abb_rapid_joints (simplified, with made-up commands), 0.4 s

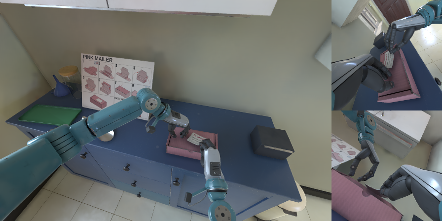R joints -5 13 -35 109 80 30 -74, 468 -75 888, 86 18 -48, 49 -2 87, 0, tips 16 41 123, 21 49 125, 8 50 124. L joints 59 23 -59 89 68 -64 -23, 506 23 879, 1 -3 -100, -29 96 -3, 15, tips 15 -32 124, 21 -61 126, 4 -62 125. Torso joints 302. Base. Head 10 44. Camera 151 14 1362, 71 13 -69, 18 -98 0
T_ROB_R: MoveAbsJ [-4.6,12.6,-35.0,109.5,80.4,29.7,-74.0], v10, fine, tool0;
T_ROB_R: g_MoveTo 0.0;
T_ROB_R: Set_thumb [15.6,40.6,123.3];
T_ROB_R: Set_index [20.6,49.1,124.8];
T_ROB_R: Set_middle [7.9,50.3,123.6];
T_ROB_L: MoveAbsJ [59.0,23.5,-58.7,89.2,68.4,-64.5,-22.6], v10, fine, tool0;
T_ROB_L: g_MoveTo 14.9;
T_ROB_L: Set_thumb [14.6,-32.0,124.5];
T_ROB_L: Set_index [21.1,-61.5,125.8];
T_ROB_L: Set_middle [4.2,-62.4,125.2];
Set_torso [302.4];
Set_base [0.0,0.0,0.0];
Set_head [10.1,43.9];

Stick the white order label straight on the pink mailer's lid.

T_ROB_R: MoveAbsJ [-1.3,13.3,-35.0,116.1,112.4,30.4,-102.7], v80, fine, tool0;
T_ROB_R: Set_thumb [21.7,75.6,103.3];
T_ROB_R: Set_index [18.6,24.2,109.8];
T_ROB_R: Set_middle [4.6,39.5,116.8];
T_ROB_L: MoveAbsJ [58.3,23.4,-59.0,88.7,68.1,-63.7,-23.2], v20, fine, tool0;
T_ROB_L: g_MoveTo 15.4;
T_ROB_L: Set_thumb [14.7,-32.0,124.5];
T_ROB_L: Set_index [21.1,-61.4,125.8];
T_ROB_L: Set_middle [4.1,-61.8,125.7];
